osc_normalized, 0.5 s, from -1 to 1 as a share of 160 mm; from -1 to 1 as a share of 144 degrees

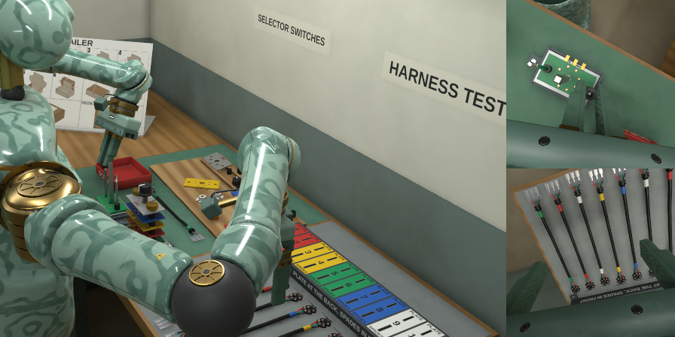R 380 -321 188, 0 0 -100, 0 100 0, 110. L 335 343 122, -39 -13 -91, -31 95 0, 12. Base. Camera -77 -1044 764, 47 78 -41, 87 -49 6

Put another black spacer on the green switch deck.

[0.000, 0.000, 0.000, 0.000, 0.000, 0.000, -1.00, 0.003, -0.001, -0.393, 0.000, 0.000, 0.000, 0.84, 0.000, 0.000, 0.000]
